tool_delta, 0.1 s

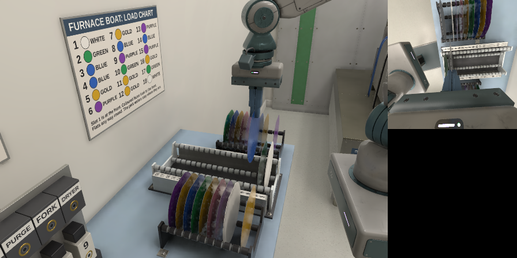R 139 282 654, 0 100 0, -92 0 38, 0. Base. Camera 572, -2 44 90, 100 5 0

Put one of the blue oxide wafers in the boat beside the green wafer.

R462501536500500500500 B500500500
